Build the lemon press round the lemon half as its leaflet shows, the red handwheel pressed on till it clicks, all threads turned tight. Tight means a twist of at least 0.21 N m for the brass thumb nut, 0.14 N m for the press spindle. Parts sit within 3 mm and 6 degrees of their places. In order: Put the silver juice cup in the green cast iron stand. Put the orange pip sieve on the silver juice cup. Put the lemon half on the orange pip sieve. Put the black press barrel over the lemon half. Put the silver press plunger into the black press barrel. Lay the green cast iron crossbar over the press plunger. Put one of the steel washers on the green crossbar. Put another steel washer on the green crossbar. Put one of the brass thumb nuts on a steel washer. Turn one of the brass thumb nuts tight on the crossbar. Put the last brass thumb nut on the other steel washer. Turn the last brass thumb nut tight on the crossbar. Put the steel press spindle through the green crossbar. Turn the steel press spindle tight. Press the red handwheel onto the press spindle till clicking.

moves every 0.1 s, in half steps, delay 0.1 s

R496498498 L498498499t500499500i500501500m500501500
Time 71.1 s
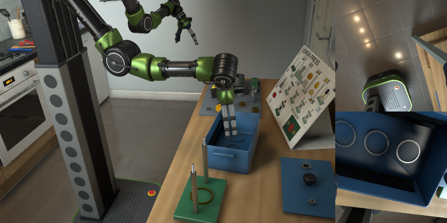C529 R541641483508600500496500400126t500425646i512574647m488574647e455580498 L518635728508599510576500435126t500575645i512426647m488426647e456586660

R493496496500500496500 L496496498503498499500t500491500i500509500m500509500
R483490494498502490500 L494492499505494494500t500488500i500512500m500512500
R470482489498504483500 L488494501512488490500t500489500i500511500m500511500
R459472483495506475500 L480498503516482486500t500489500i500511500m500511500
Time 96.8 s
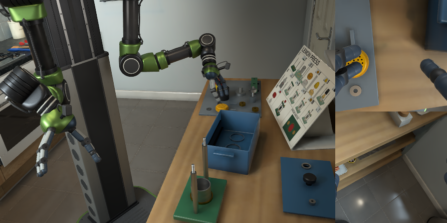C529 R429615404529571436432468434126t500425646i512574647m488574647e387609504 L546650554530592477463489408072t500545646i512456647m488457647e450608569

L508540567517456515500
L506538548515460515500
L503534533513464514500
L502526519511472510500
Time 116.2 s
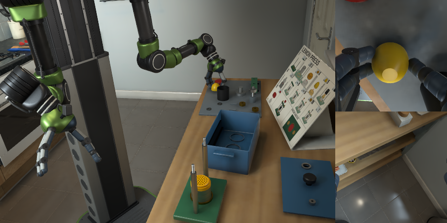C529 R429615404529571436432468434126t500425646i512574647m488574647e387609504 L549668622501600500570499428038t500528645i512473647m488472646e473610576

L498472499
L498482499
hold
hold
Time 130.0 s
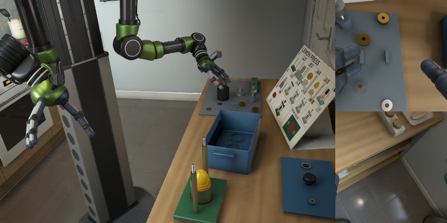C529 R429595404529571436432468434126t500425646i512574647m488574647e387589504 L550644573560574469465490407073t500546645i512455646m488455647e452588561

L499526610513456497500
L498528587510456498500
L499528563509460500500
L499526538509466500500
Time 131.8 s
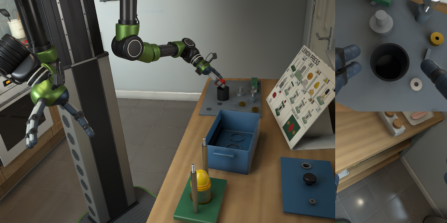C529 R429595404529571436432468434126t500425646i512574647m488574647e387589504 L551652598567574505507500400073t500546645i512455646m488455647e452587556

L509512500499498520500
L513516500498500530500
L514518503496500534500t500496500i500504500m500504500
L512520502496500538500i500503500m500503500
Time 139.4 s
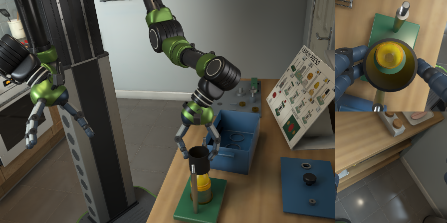C529 R429595404529571436432468434126t500425646i512574647m488574647e387589504 L511633428495594466401501517052t500535645i512466647m488465647e493571521

L501516503
L501532503
L499542502
L499540502
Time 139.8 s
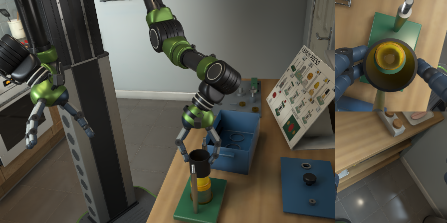C529 R429595404529571436432468434126t500425646i512574647m488574647e387589504 L511636427495594467401501517052t500535645i512466647m488465647e493570520

L499534502
L500528504
L500524504
L500520504
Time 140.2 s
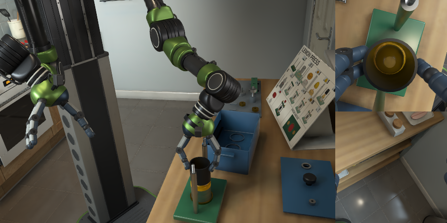C529 R429595404529571436432468434126t500425646i512574647m488574647e387589504 L511643427495594467401501517052t500535645i512466647m488465647e494569519

L499512502
hold
L499500502
hold
hold
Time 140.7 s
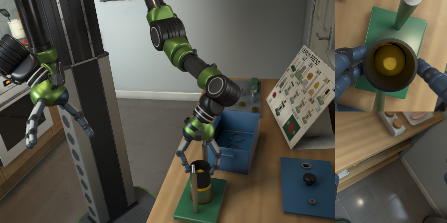C529 R429595404529571436432468434126t500425646i512574647m488574647e387589504 L511645427495594467401501517052t500535645i512466647m488465647e494568518

hold
hold
L500496504
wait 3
Lt500492499i500507499m500507499
Lt500497500i500502500m500502500
Lt500501500i500499500m500499500
Lt500502500i500498500m500498500
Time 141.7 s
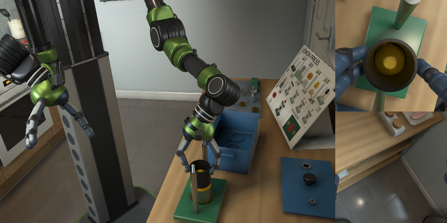C529 R429595404529571436432468434126t500425646i512574647m488574647e387589504 L511645428495594467401501517053t500535645i512466647m488465647e494569518

Lt500503500i500497500m500497500
Lt500503500i500496500m500497500
Li500497500
Lt500502500
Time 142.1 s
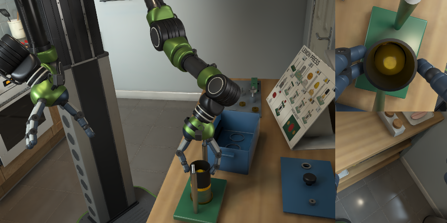C529 R429595404529571436432468434126t500425646i512574647m488574647e387589504 L511645428495594467401501517059t500538645i512463647m488462647e494569518

hold
hold
L499480502
L498462504
L501448507495494502500
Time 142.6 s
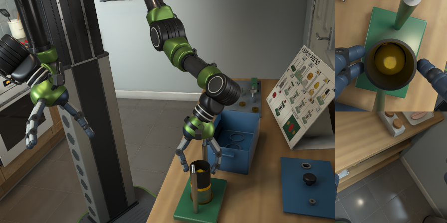C529 R429595404529571436432468434126t500425646i512574647m488574647e387589504 L511643427496594466401501517062t500540645i512461647m488461647e494569519

L502446517487486503500t500496500i500504500m500504500
L512454542481478502500t500488500i500512500m500512500
L519466568477472501500t500488500i500512500m500512500
L527484595477470501500t500498500i500502500m500502500
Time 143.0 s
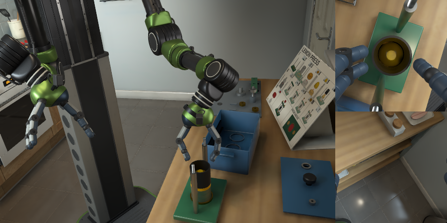C529 R429595404529571436432468434126t500425646i512574647m488574647e387589504 L512635431498591459400501508049t500533645i512467647m488467647e491575527

L532496611477470501500t500495499i500505499m500505499
L537508620479472501500t500499500i500502500m500502500
L539514624480472499500t500493499i500506499m500506499
L541516625482472500500t500491498i500507498m500507498
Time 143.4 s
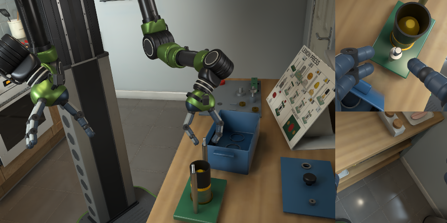C529 R429595404529571436432468434126t500425646i512574647m488574647e387589504 L518634450506585448401500490039t500529645i512472647m488472647e484585549

L543516626483472498500t500499500i500501500m500501500
L543516626486472497500t500502501m500499501
L543516626488470496500
L544514624488470496500
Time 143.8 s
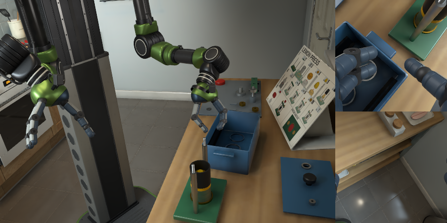C529 R429595404529571436432468434126t500425646i512574647m488574647e387589504 L526637472516579441404499473034t500526645i512475646m488474646e473589567

L544512624490470497500
L545512622490470497500
L545512622493468496500
L545514622495468497500
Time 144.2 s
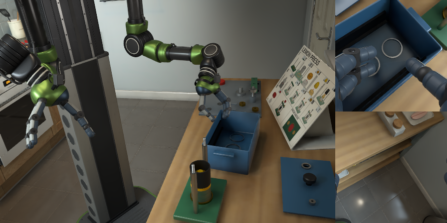C529 R429595404529571436432468434126t500425646i512574647m488574647e387589504 L535639493527575440410498456036t500527645i512474646m488474647e462589576

L545512622496468498500
L545512622496468498500
L545514622499468497500
L544514624499466497500
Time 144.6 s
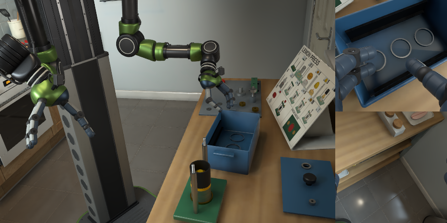C529 R429595404529571436432468434126t500425646i512574647m488574647e387589504 L543641515539573444420497440036t500527645i512474646m488474647e453588576

L542514623501466498500
L542514623500466500500
L542514623501466498500
L542516623501464498500
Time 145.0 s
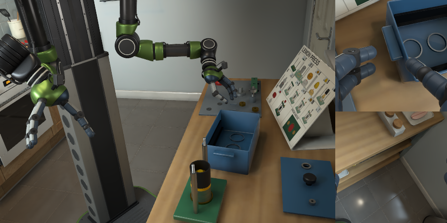C529 R429595404529571436432468434126t500425646i512574647m488574647e387589504 L551643536550572452434497425036t500527645i512474646m488474647e450588571

L541516625503464499500
L539516624502464501500
L539514624504464502500
L539514624504464502500
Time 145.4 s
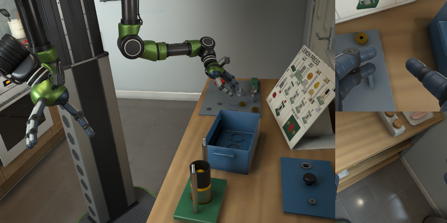C529 R429595404529571436432468434126t500425646i512574647m488574647e387589504 L559646558560572464451497413036t500527645i512474646m488474647e453588567

L539514626504464500500
L539514626504464500500
L539514626504464502500
L539514624504462502500
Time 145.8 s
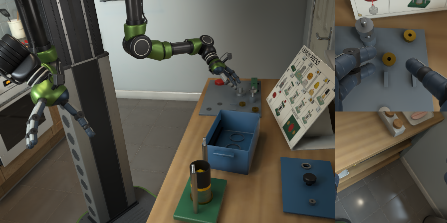C529 R429595404529571436432468434126t500425646i512574647m488574647e387589504 L566649580566572479471498404036t500527645i512474646m488474647e460589567

L538518619502460501500
L530522599502460501500
L522526575503462504500
L511524544503468504500
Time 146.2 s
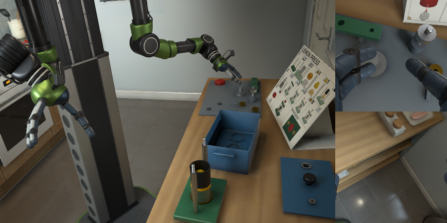C529 R429594404529571436432468434126t500425646i512574647m488574647e387589504 L573652600568573495494499400036t500527645i512474646m488474647e468590571

L504518522502476501500
L501510507
L499504502500494500500
hold
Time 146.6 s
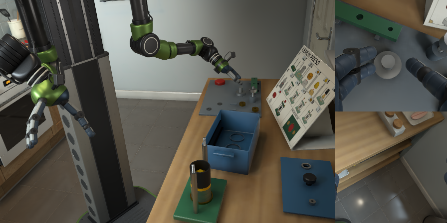C529 R429595404529571436432468434126t500425646i512574647m488574647e387589504 L574655604567574504507500400036t500527645i512474646m488474647e468590572

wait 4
L498500499
hold
L498500499
hold
hold
L506506501499500511500
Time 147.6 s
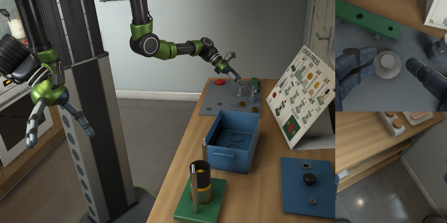C529 R429595404529571436432468434126t500425646i512574647m488574647e387589504 L574656604567574505507500400036t500527645i512474646m488474647e468590572

L512514502500500522500t500497500i500503500m500503500
L517524502499500533500t500497499m500503499
L517530502497500537500t500498500m500503500
L512532502496500534500t500497500m500503500
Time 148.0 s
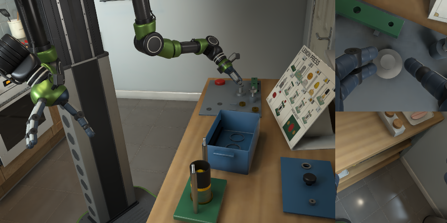C529 R429595404529571436432468434126t500425646i512574647m488574647e387589504 L576659604556583504507500400031t500524645i512476646m488476646e472589574

L506530501497500528500t500501500m500499500
L500526500498500517500t500500501m500501500
L497520501t500501500
L497512501
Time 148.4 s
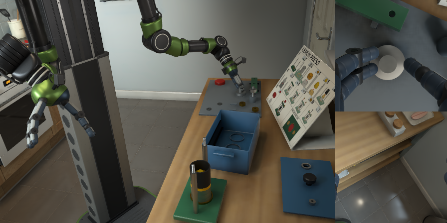C529 R430594404529571436432468434126t500425646i512574647m488574647e387589504 L577665604543590503507500400030t500524646i512477646m488477647e481588579

hold
hold
Lt500496500i500504500m500504500
Lm500505500
Lt500496500i500505500m500505500
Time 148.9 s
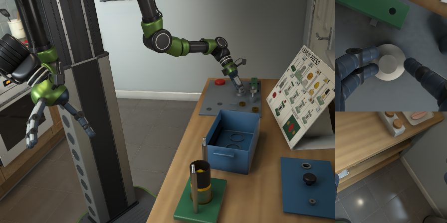C529 R429595404529571436432468434126t500425646i512574647m488574647e387589504 L577666604543590503507500400029t500524645i512478646m488478647e481588579

Lt500496500i500505500m500505500
Lt500496500i500505500m500505500
Lt500496500i500505500m500505500
Lt500498500i500505500m500501500
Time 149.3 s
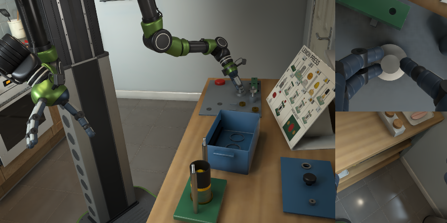C529 R429595404529571436432468434126t500425646i512574647m488574647e387589504 L577666605543590503507500400018t500518645i512484646m488483647e481588579

Lt500501500i500505500
Lt500497499i500501499m500504499
Lt500493498i500503498m500506498
hold
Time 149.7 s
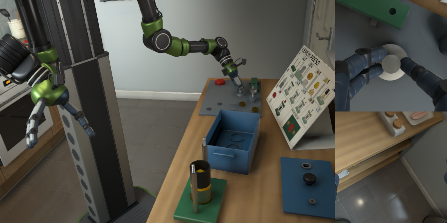C529 R429595404529571436432468434126t500425646i512574647m488574647e387589504 L577666605543590503507500400016t500519646i512486647m488484647e481588579

L497492501
L497482501t500494498i500504499m500506498
L497470501
L497464501
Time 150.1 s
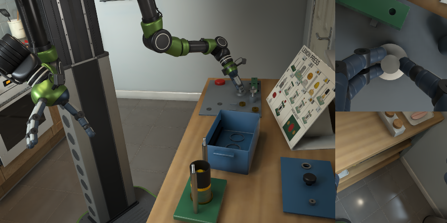C529 R429595404529571436432468434126t500425646i512574647m488574647e387589504 L577665604543590503507500400014t500517645i512486646m488485647e481588579

L498464499
L500470500t500493497i500505498
L498482499t500492497i500506498m500508497
hold
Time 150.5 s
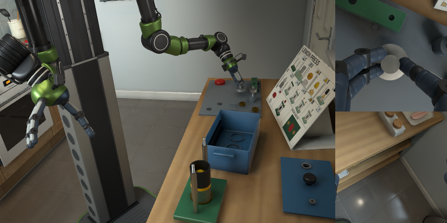C529 R429595404529571436432468434126t500425646i512574647m488574647e387589504 L577659604543590503507500400014t500517645i512486646m488485647e479589578

hold
hold
L497486496500506500500
L493472487500514500500
L486456461502524501500
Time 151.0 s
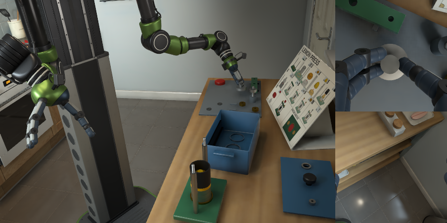C529 R429595404529571436432468434126t500425646i512574647m488574647e387589504 L577658604543590502507500400014t500516645i512486646m488485647e479589578

L477450432502530501500
L469452403502532501500
L464458387500532500500
L462466377499530502500
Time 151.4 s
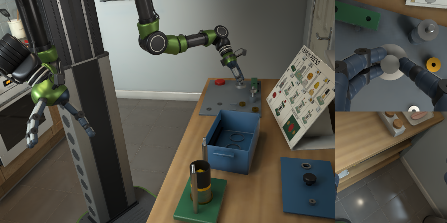C529 R429594404529571436432468434126t500425646i512574647m488574647e387589504 L574650594542590497490501400014t500516645i512486646m488485647e475589575

L461470374499528502500
L464474373500526500500
L464474373498526499500
L467476373498526499500
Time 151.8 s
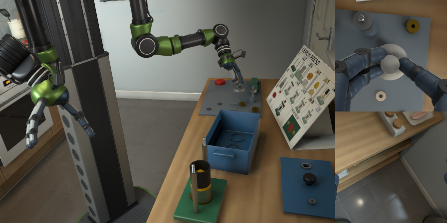C529 R429595404529571436432468434126t500425646i512574647m488574647e387589504 L568645572540591490473501404014t500516645i512486646m488485647e467590571

L467476373498528499500
L467476373498528499500
L468476371498528499500
L468476371498528499500
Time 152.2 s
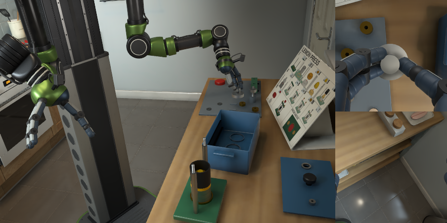C529 R429595404529571436432468434126t500425646i512574647m488574647e387589504 L562641549539591484458502409014t500516645i512486646m488485647e461589572

L470476372499528502500
L470476372499530502500
L472474371499530502500
L470476370498528499500
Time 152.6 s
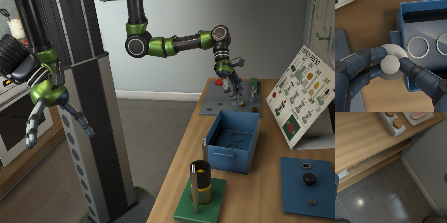C529 R429595404529571436432468434126t500425646i512574647m488574647e387589504 L556637526535591478443502418014t500516645i512486646m488485647e463589573

L470476370498528499500
L470476370498528499500
L472476371499530502500
L472476371499530502500
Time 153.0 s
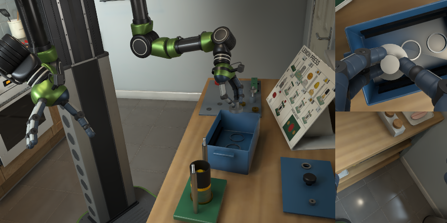C529 R429595404529571436432468434126t500425646i512574647m488574647e387589504 L550632500531591472428503430014t500516645i512486646m488485647e472589569

L472478371498528499500
L470478370498528499500
L470476370498528499500
L468476371498530499500
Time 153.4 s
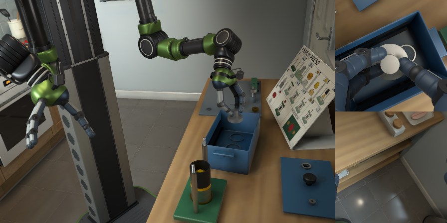C529 R429595404529571436432468434126t500425646i512574647m488574647e387589504 L546629479526591468419503442014t500516645i512486646m488485647e479588562

L465478372498530499500
L459480375498530499500
L452480379498532499500
L438484385498534499500
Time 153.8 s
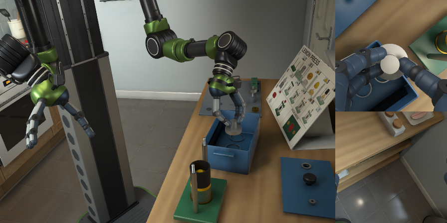C529 R429595404529571436432468434126t500425646i512574647m488574647e387589504 L539626456520591464410503457014t500516645i512486646m488485647e488585549

L425490393498536499500
L408498408498536499500
L402504424500538500500
L405516444500538500500
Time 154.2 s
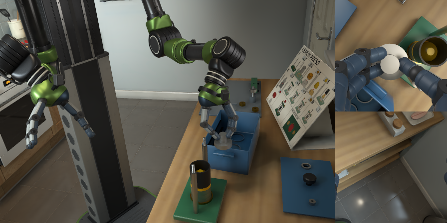C529 R429595404529571436432468434126t500425646i512574647m488574647e387589504 L527624436513591460403504478014t500516645i512486646m488485647e491580536

L420524463502538501500
L446526479502532501500
L471524492502526501500
hold
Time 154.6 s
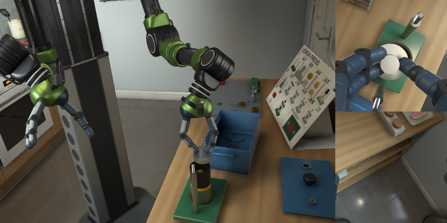C529 R429595404529571436432468434126t500425646i512574647m488574647e387589504 L512628428504591459400504500014t500516645i512486646m488485647e489577529

L496506503
hold
hold
hold
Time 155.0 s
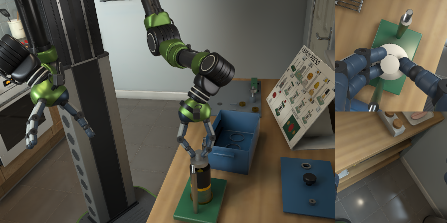C529 R429595404529571436432468434126t500425646i512574647m488574647e387589504 L510630427501591459400504506014t500516645i512486646m488485647e490575527

hold
L500498504
L502498505
hold
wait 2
